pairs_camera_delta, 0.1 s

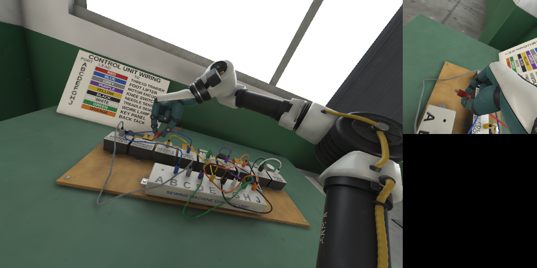R -117 -10 379, -38 90 21, -93 -38 -6, 2, tips 16 35 125, 16 58 126, 7 45 64, -10 43 57, -21 41 52. Base. Head -52 10. Camera 372, 33 -85 -41

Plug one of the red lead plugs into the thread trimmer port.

position x=+0 y=+2 z=-5 grip=-2 thumb thumb_x=+1 thumb_y=+8 thumb_z=-2 index index_x=+1 index_y=-8 index_z=-3 middle middle_x=+0 middle_y=+0 middle_z=+0 ring ring_x=+0 ring_y=+0 ring_z=-1 little little_x=+0 little_y=+1 little_z=-1 | base forward=+0 left=+0 turn_left=+0.0
